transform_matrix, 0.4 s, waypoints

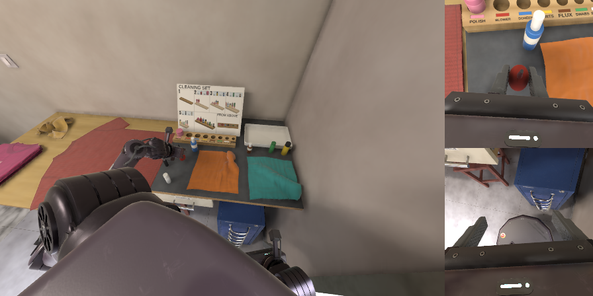R 243 26 46, 21 52 -83, 73 -65 -23, 110. L 374 528 80, 59 22 -78, 35 -94 0, 31. Base. Head 38 48. Camera 113 51 669, 52 41 -75, 62 -79 0
right matrix: 0.655 0.728 0.205 0.243 0.558 -0.648 0.519 0.026 0.510 -0.225 -0.830 0.046; gripper: 0.110
left matrix: 0.729 0.347 0.590 0.374 0.269 -0.938 0.219 0.528 0.630 0.000 -0.777 0.080; gripper: 0.031
base: 0.000 0.000 0.000
head: 0.667 0.841

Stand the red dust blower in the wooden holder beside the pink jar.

right matrix: 0.655 0.728 0.205 0.242 0.557 -0.648 0.520 0.027 0.511 -0.226 -0.829 0.046
left matrix: 0.745 0.286 0.602 0.372 0.222 -0.958 0.179 0.546 0.629 0.001 -0.778 0.083
